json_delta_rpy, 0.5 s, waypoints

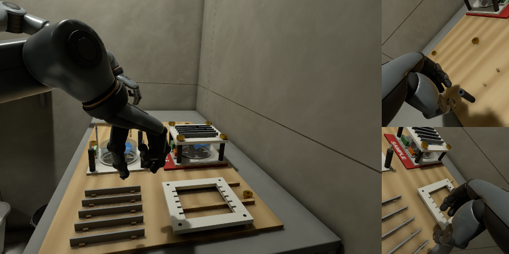R 618 -195 967, 0 0 -100, 90 43 0, 38, tips 17 20 124, 26 74 125, 6 74 124, -13 40 66. L 608 485 938, 0 0 -100, -97 26 0, 22, tips 17 -28 124, 25 -66 124, 6 -66 124, -13 -40 66. Base. Camera 602 -574 1171, 27 91 -31, 96 -26 7

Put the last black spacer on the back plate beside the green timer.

{"right": {"position": {"x": -0.1, "y": 0.2, "z": 0.0}, "thumb": {"thumb_x": 0.4, "thumb_y": 0.1, "thumb_z": 0.5}, "index": {"index_x": -0.4, "index_y": -0.6, "index_z": 0.0}, "middle": {"middle_x": 0.0, "middle_y": 0.1, "middle_z": 0.6}, "ring": {"ring_x": -0.2, "ring_y": -0.2, "ring_z": -0.1}}, "left": {"position": {"x": 1.4, "y": -16.0, "z": -23.4}, "rotation": {"roll": -0.3, "pitch": 0.4, "yaw": -0.5}, "grip": 0.22, "thumb": {"thumb_x": 0.1, "thumb_y": -0.4, "thumb_z": 0.3}, "index": {"index_x": 0.4, "index_y": 0.0, "index_z": 0.0}, "middle": {"middle_x": 0.0, "middle_y": -0.1, "middle_z": 0.0}, "ring": {"ring_x": -0.2, "ring_y": -0.2, "ring_z": -0.7}}}
